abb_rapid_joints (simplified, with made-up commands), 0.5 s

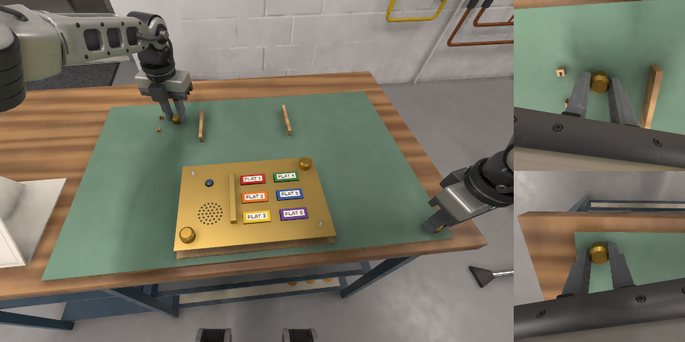R joints 93 84 -115 127 -104 72 25, 305 -337 30, 0 0 -100, -34 94 0, 24. L joints 89 16 -120 40 -66 71 10, 604 211 30, 0 0 -100, -18 -98 0, 24. Torso joints 425. Base. Head 0 53. Camera 114 0 449, 60 0 -80, 0 -100 0
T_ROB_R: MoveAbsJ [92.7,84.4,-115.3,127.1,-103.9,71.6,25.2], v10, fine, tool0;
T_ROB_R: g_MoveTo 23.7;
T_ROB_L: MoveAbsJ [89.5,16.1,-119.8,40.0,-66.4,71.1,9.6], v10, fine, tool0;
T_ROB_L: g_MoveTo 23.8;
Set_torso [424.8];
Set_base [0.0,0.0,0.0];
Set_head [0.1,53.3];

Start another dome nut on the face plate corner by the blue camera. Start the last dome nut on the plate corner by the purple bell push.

T_ROB_R: MoveAbsJ [95.9,86.3,-111.4,129.3,-99.6,77.6,22.8], v40, fine, tool0;
T_ROB_R: g_MoveTo 0.5;
T_ROB_L: MoveAbsJ [94.2,18.8,-119.9,46.4,-66.7,72.5,14.1], v60, fine, tool0;
T_ROB_L: g_MoveTo 1.0;
Set_base [0.0,0.1,0.0];
